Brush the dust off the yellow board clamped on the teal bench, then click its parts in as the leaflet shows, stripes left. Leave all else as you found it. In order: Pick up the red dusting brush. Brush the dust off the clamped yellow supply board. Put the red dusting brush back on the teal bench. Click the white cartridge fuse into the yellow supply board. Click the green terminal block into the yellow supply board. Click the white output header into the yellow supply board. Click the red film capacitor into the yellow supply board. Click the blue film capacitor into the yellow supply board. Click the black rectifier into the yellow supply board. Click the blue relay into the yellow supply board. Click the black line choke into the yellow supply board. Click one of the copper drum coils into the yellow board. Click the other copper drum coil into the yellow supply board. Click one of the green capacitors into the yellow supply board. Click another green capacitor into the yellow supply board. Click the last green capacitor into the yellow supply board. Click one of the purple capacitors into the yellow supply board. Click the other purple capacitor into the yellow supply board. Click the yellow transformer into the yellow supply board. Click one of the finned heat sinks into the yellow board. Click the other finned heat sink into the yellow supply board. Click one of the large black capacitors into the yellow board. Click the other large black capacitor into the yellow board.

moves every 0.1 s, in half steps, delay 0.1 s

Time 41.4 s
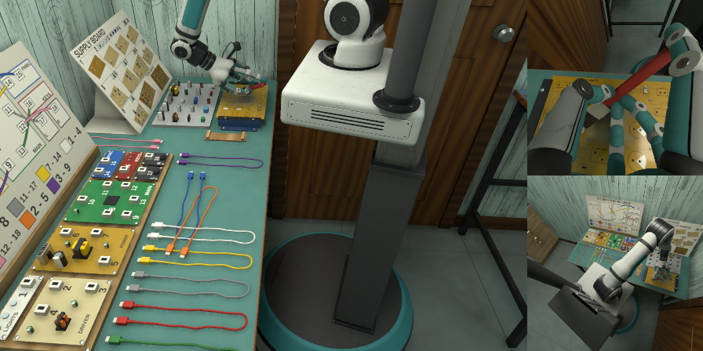C539 R489649560579560508453569444009t500486645i589470645m510508645r496510645l411471645e486527521

R510524540
R504528507r500479488
R500524488
R499514482
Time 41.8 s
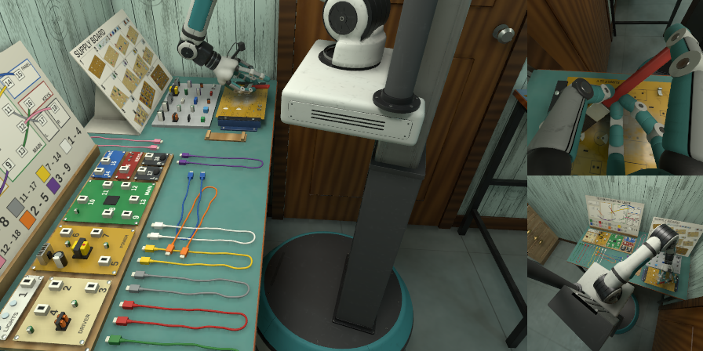C539 R491654564579560509454569445009t500485646i589471645m510508645r496508644l411471645e485532524

R501506483t500533474m494474481r499481491
R501500483
R501500483
R501500486
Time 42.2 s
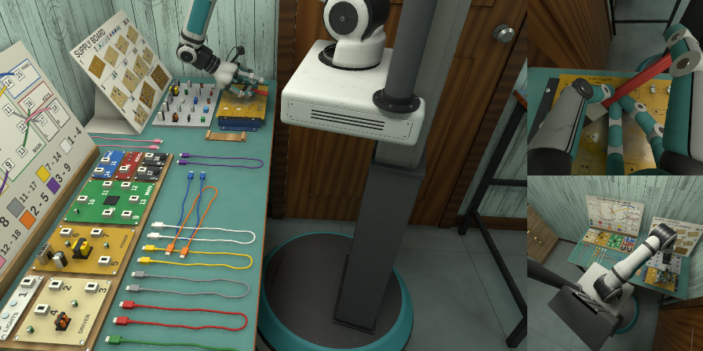C539 R490655560579560509454569445009t500485646i589471645m508509645r494508644l411471645e485531522

R501500486
R501500486
R502500485
R502498485
